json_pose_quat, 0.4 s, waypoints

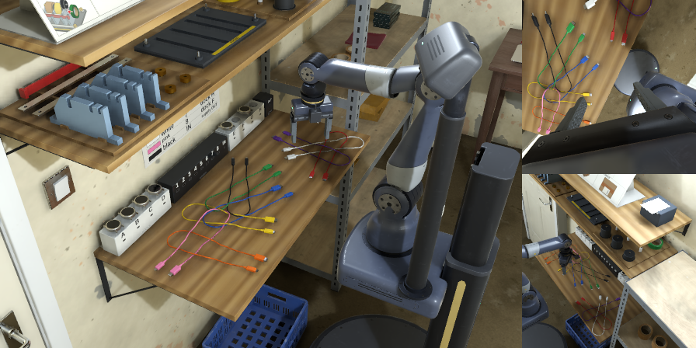R 345 -31 1165, 3 -5 -100, -77 -64 0, 88. Base. Camera -216 1256 2085, 39 -69 -60, -88 -48 -1
{"arm": {"position": [0.345, -0.031, 1.165], "rotation": [0.013, 0.904, -0.427, 0.025], "gripper": 0.088}, "base": [0.000, 0.000, 0.000]}

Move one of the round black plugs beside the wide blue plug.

{"arm": {"position": [0.411, -0.041, 1.087], "rotation": [0.049, 0.887, -0.449, 0.099], "gripper": 0.034}}
